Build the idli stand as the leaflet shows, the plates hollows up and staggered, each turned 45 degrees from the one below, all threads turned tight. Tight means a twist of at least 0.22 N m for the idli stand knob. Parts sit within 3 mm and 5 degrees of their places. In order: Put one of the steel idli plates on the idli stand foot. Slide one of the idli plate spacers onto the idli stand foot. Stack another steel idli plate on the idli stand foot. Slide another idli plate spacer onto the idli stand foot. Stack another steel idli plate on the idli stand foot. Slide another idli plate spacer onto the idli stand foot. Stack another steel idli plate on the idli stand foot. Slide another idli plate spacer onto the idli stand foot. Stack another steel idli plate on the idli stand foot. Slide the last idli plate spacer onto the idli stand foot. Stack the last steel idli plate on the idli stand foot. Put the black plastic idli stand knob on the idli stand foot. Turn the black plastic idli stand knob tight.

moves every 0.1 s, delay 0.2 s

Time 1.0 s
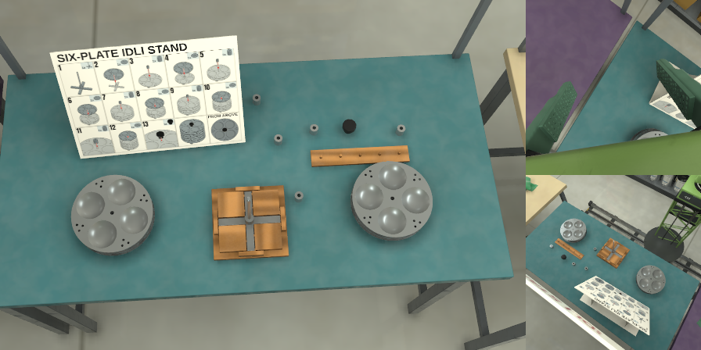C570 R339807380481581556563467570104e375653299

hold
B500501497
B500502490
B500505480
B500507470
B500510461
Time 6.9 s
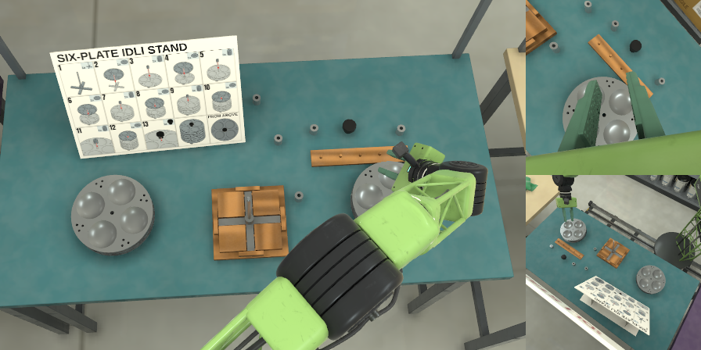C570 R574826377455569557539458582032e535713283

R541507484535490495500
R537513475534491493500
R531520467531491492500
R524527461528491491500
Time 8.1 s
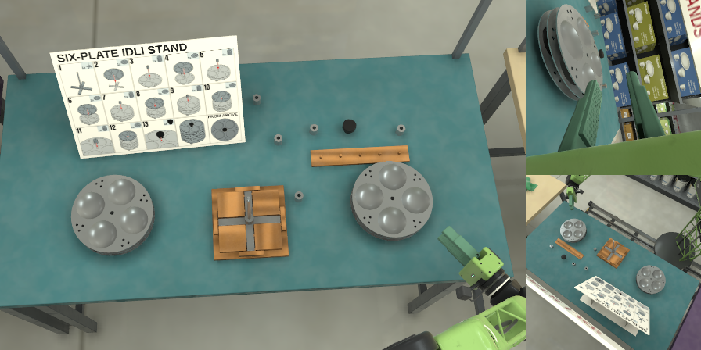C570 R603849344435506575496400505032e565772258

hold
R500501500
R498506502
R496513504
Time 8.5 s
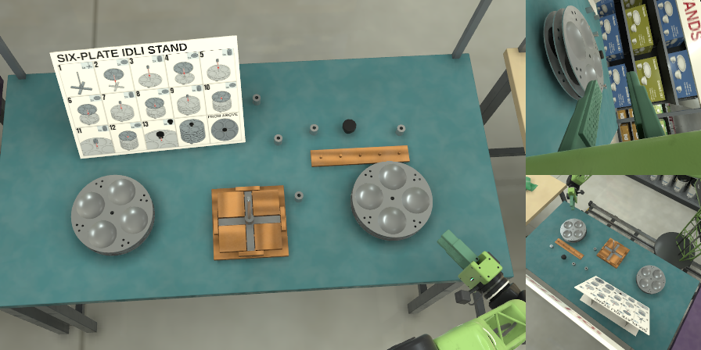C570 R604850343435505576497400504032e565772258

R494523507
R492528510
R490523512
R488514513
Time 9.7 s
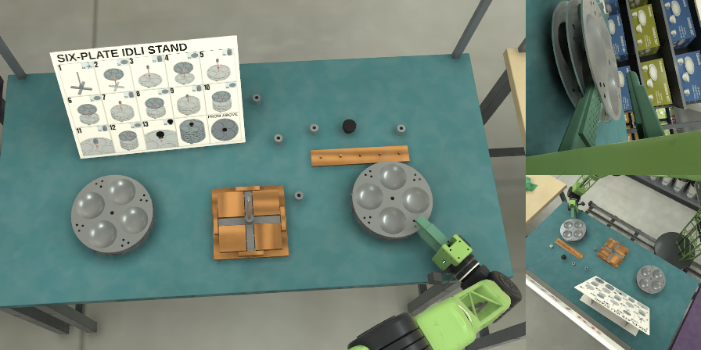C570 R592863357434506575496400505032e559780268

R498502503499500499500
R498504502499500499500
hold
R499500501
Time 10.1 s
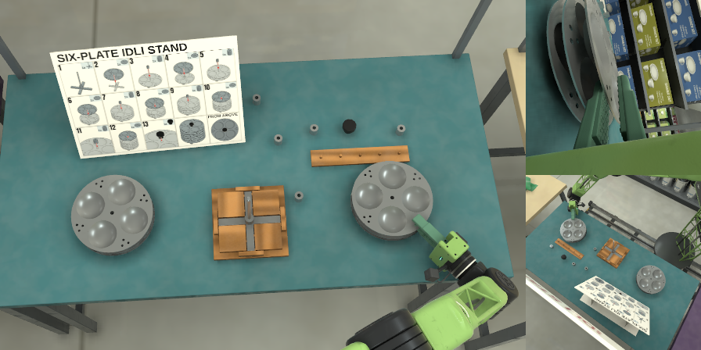C570 R591863358434507575495400505012e559779269

R500500501500500500488
hold
R500500500
hold
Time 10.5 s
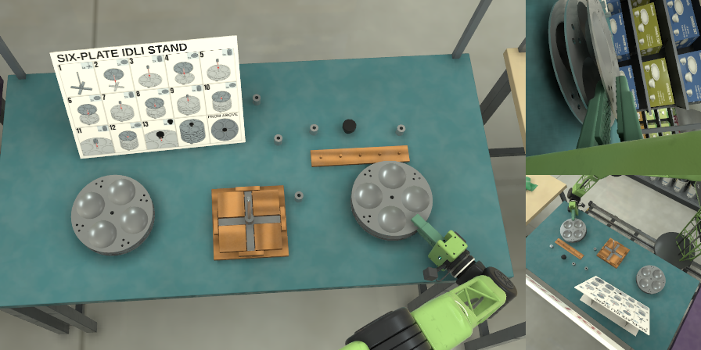C570 R590864358434507575495400506002e559780269

hold
hold
R500496499
R500491499501500501500
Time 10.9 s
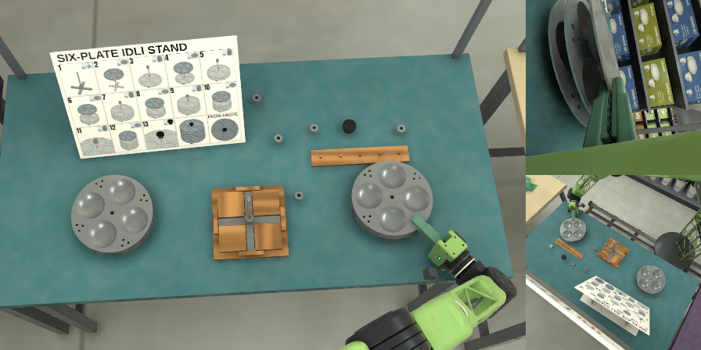C570 R590863358434507575495400506002e559780269

R498482500503500502500
R495476501504500503500
R488466502504499503500
R480462502503498503500
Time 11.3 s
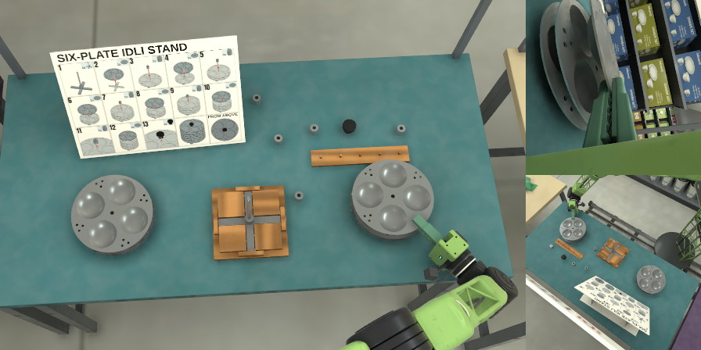C570 R590859358435504575497400503002e559774269

R470460503
R461461503501498501500
R455464502500497500500
R452468500500497500500
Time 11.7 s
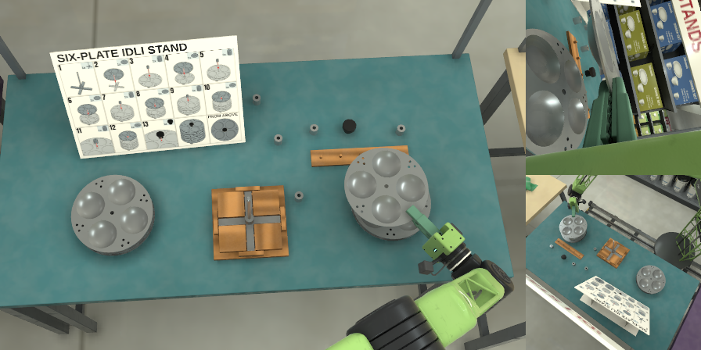C570 R580842359434500575500400500002e555753273

R450472498500497500500
R448475496500496500500
R446479494501496500500
R445482492501497500500
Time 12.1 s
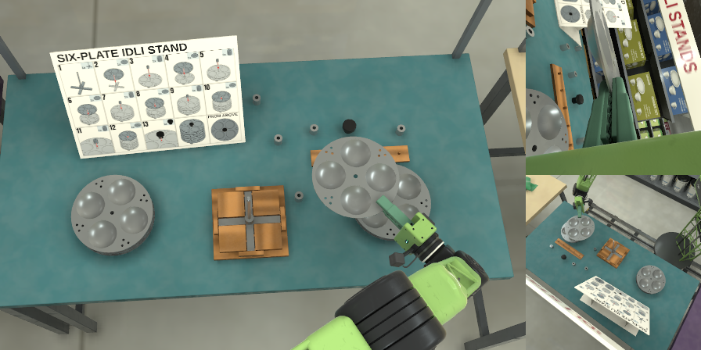C570 R559829359431500572500400500002e547731278

R445485489500497500500
R445488488500496501500
R445494486500496501500
R445498484500496500500
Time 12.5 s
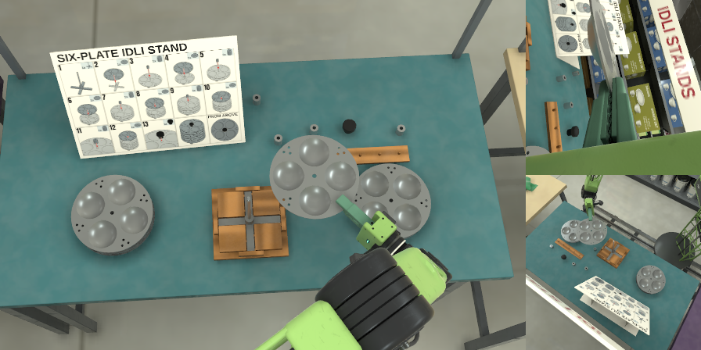C570 R535822355428500570500400500002e538717281

R450502484500497500500
R459504486500497500500
R471505490
R482504493
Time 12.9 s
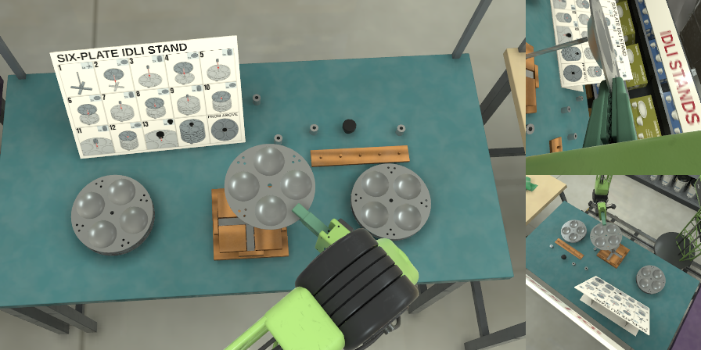C570 R513821348426500567500400500002e533711285

R491503496500499500500
hold
hold
hold
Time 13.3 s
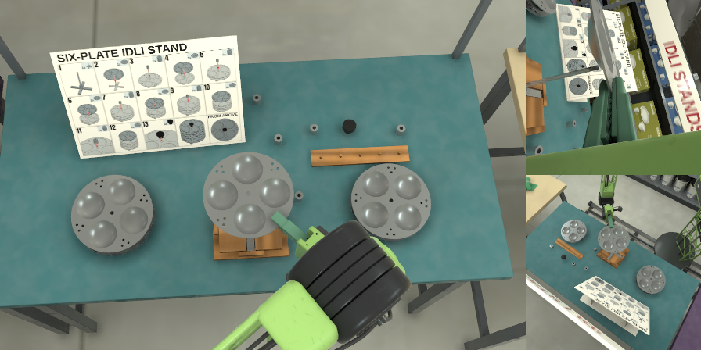C570 R506823346424501565500400500002e531710286

R501503500
R501507500501500501500
R501511499
R501513499
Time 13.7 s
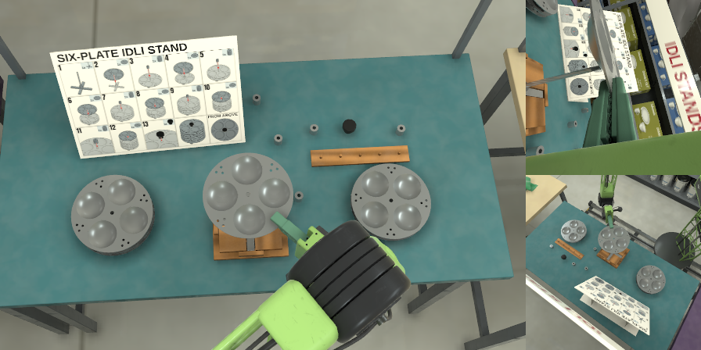C570 R506824346424500565500400500002e532712287

R501511500
R500510500
R499507500
R500505500
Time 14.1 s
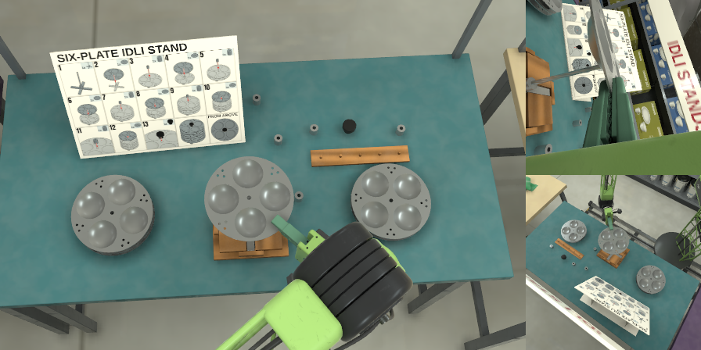C570 R506829346424500565500400500002e534717288

hold
hold
hold
R500505500500500500500
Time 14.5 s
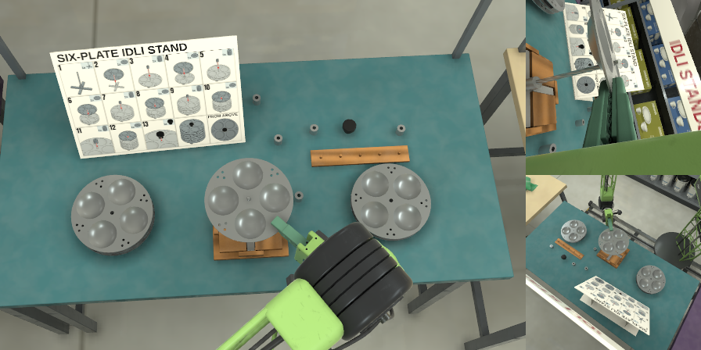C570 R506831346424500565500400500002e534718288

R500512500499500499500
R500523500
R500534500497500498500
R500544500495499495500
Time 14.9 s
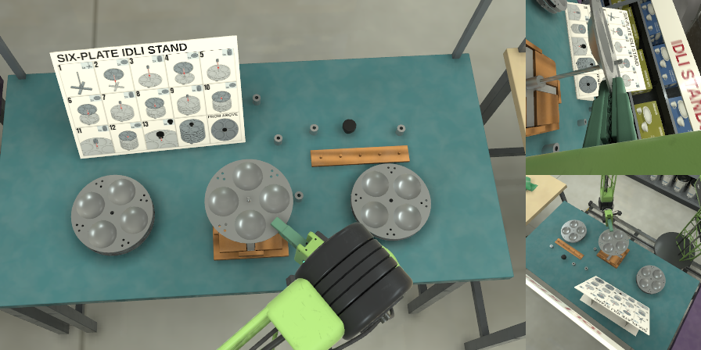C570 R506835346424498565501400499003e535723289

R500541499496499495500
R500540500497501496500
R500538501498501497500
R499530500498500498500
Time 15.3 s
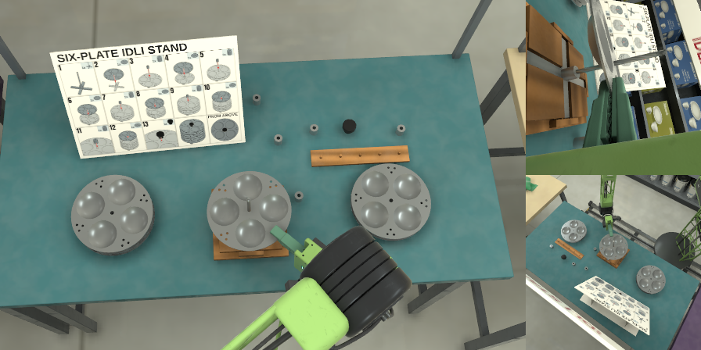C570 R506853346424508565494400505002e538735291

R500523499
R500513500
R500506500500500500510
R500502500500500500509
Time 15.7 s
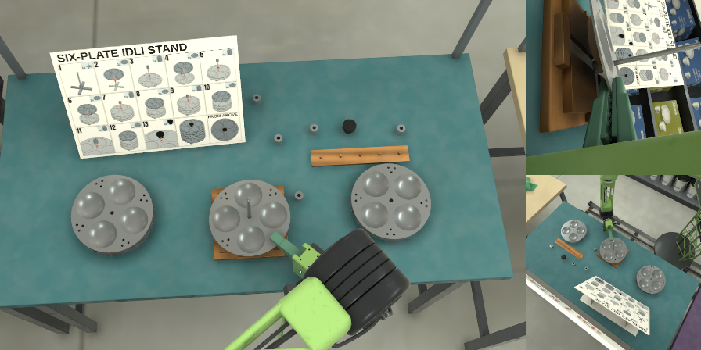C570 R506864346424511565492401507002e539743292

hold
hold
R500499500501500500510
R500498499502500502500
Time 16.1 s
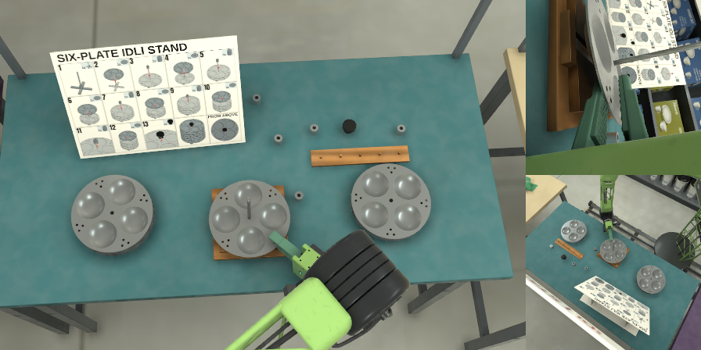C570 R506864346424511565492401507015e539744292

R501497498503500504520
R502496498504500504500
R503496499504500504500
R502497499503500504500
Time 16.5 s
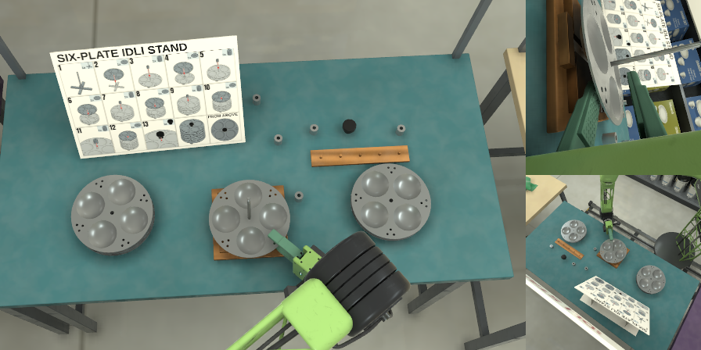C570 R507863345424505565496400503036e540746292

R501499499
hold
hold
hold
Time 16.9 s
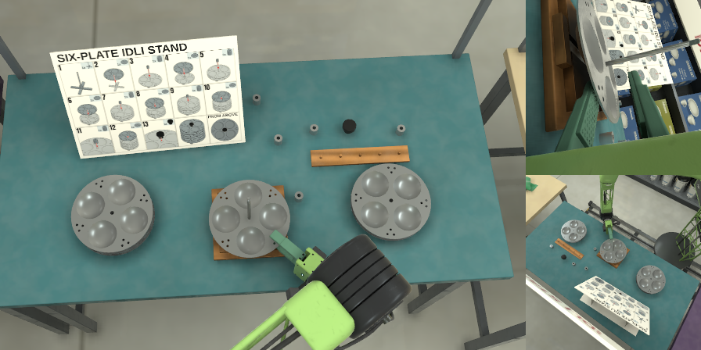C570 R507862345424500565500400500036e541748292

R503500497
R507500494
R513500489
R516499487500501501500
R518494492497503504500
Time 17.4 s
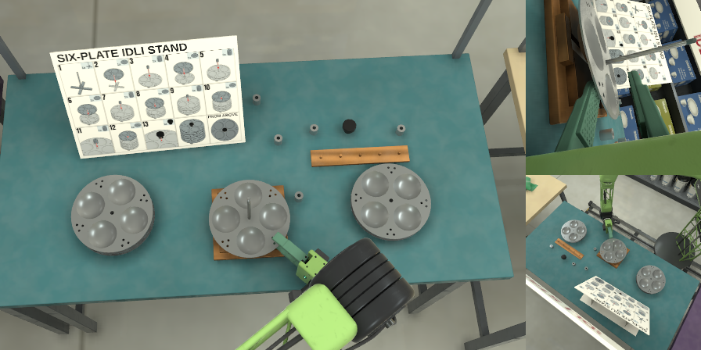C570 R510862342424500565500400500036e543748289

R516487502493505506497
R509480519488509510497
R504475533483513515500
R500476545480515518500
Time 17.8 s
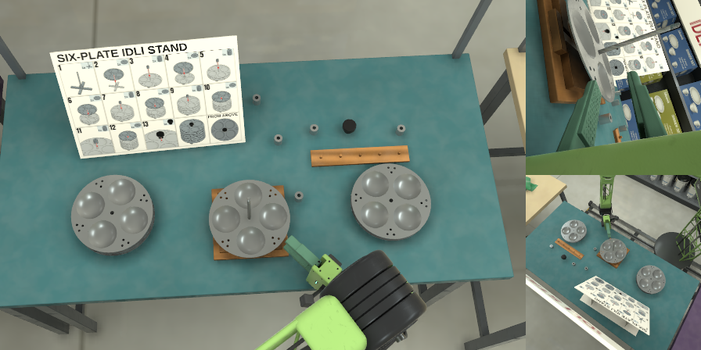C570 R517857343430500571510401510033e544743286

R498479550478516520500
R498485552478517520500
R498490552477518520500
R497497551477519520500
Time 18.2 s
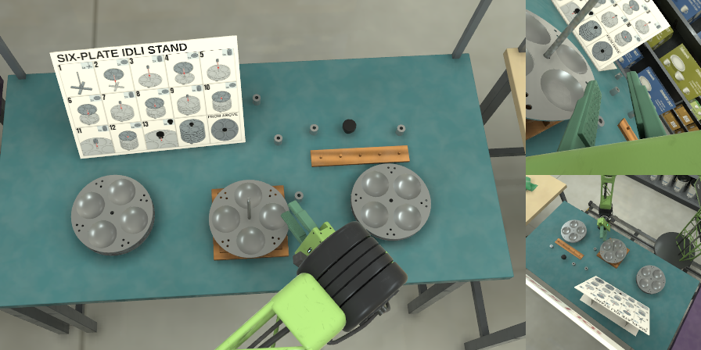C570 R516848364446508584541416534033e532730295

R497501551477519520500
R497506550477518520500
R497510550477518520500
R496517549476518520500
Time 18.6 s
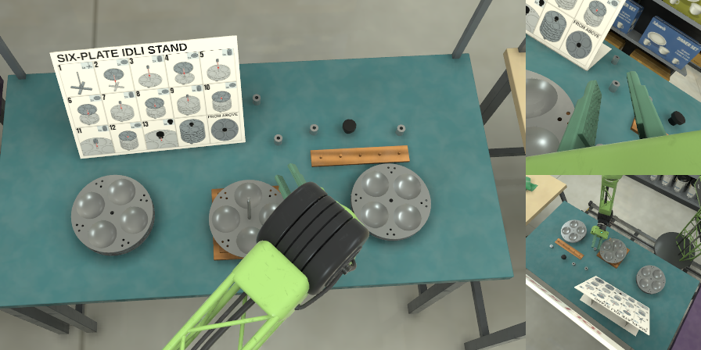C570 R515848386465525590573447543033e517721307

R495523548477518520500
R496525543479516517500
R496526536482514515500
R497521525487511511500
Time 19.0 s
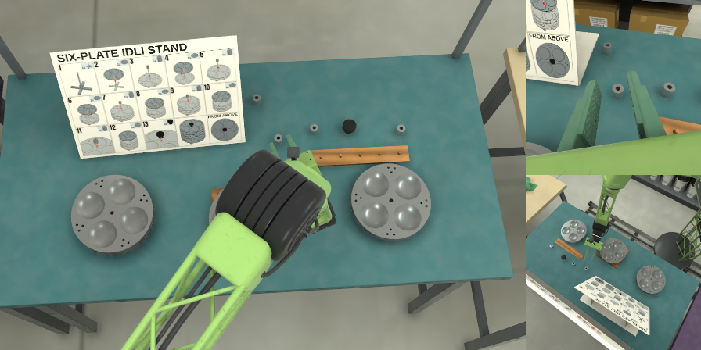C570 R513857406476546586593485534033e503720317

R498515516491507506500
R500507507
hold
R500500500500500500500
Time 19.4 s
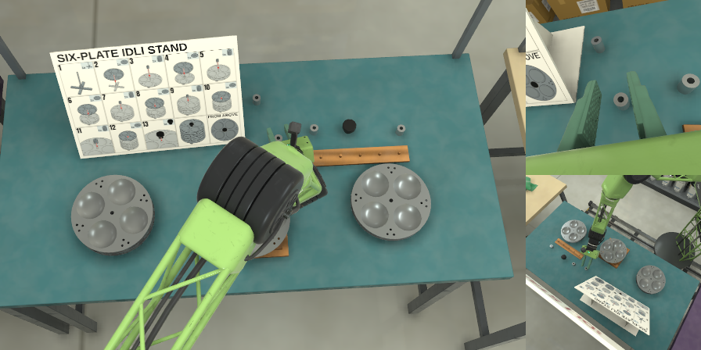C570 R512863414479555581597500525033e498724322

hold
hold
R500504500
R500509500
R501516501
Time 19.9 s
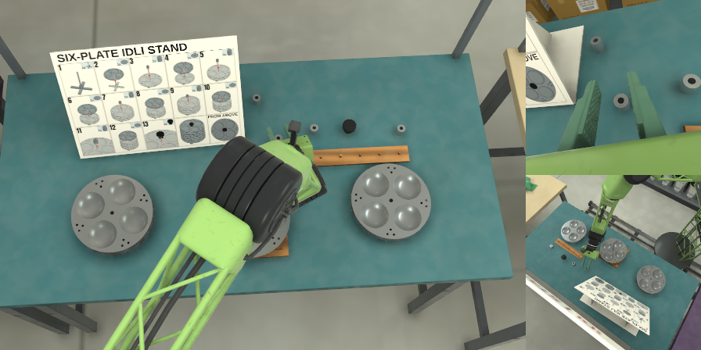C570 R512864414479555581597500525033e498724322

R501521501
R500523500
R500519500
R500513500
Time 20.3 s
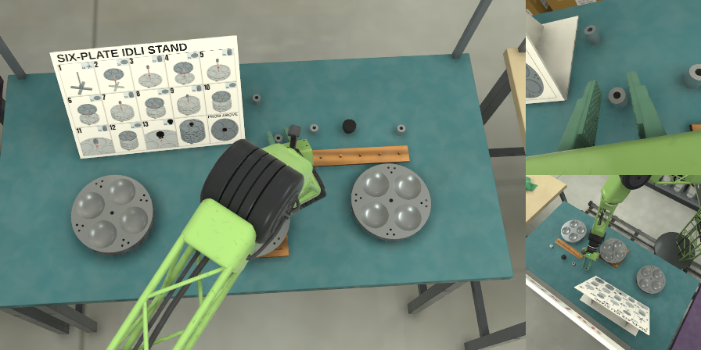C570 R512872414479555581597500525033e499731324

R500508500
hold
hold
R500500500500500500477
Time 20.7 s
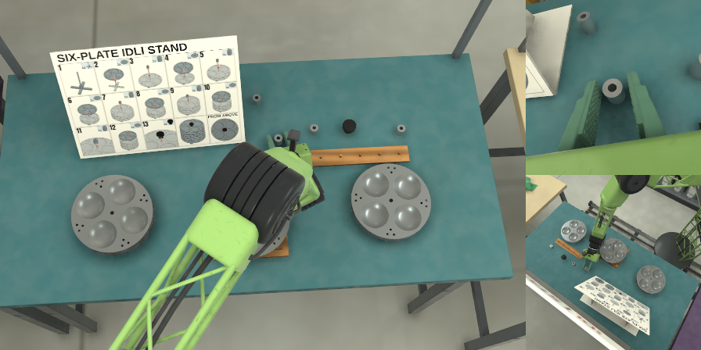C570 R512876414479555581597500525033e500735325

hold
hold
hold
hold
hold
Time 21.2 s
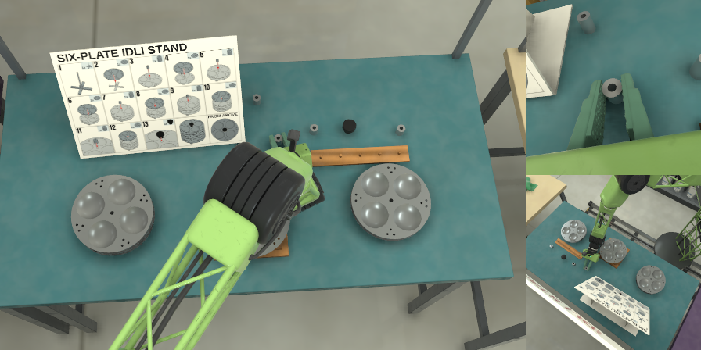C570 R512876414479555581597500525020e500735325

hold
hold
R500496500
R500491500
R500482499
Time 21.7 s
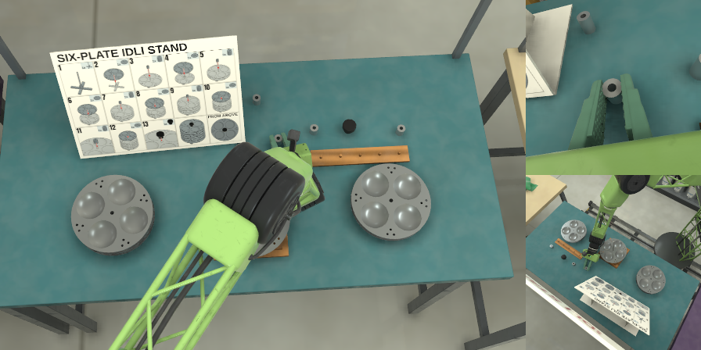C570 R512876414479555581597500525019e500734325

R499475497
R497467492499501500500
R496462485499502500500
R493458476500502500500
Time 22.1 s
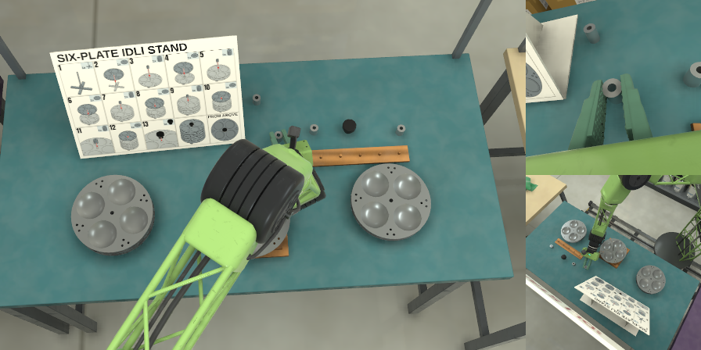C570 R512867413480555581597500524019e498724322

R490457468500502500500
R487458462500503500500
R486460458500504501500
R486463455500504501500
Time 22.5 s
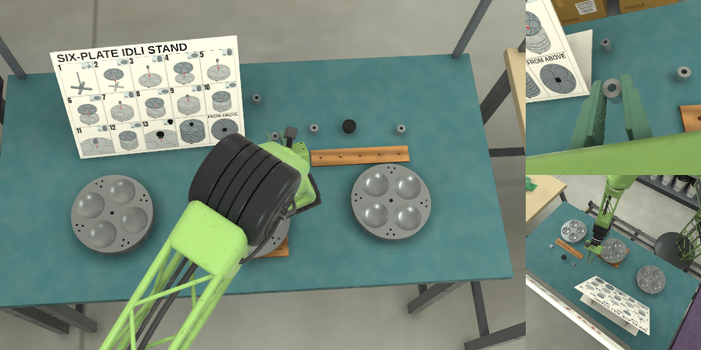C570 R508849402483555582598500520019e495703315

R486465453500504500500
R485469451500504500500
R485473451499504500500
R486479454499504501500
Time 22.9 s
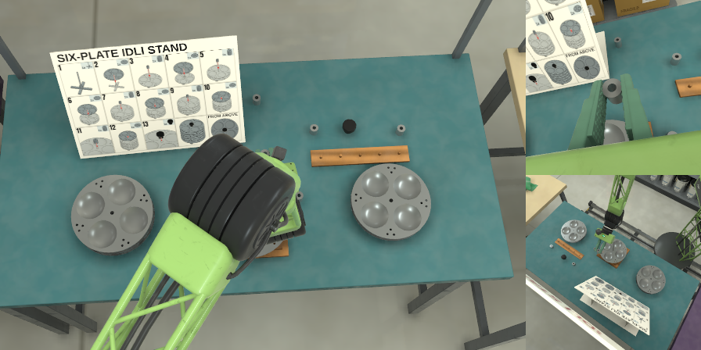C570 R502833382489555583599500514019e492684304

R487485460500503501500
R491492471500502500500
R495496482
R497499492500501500500
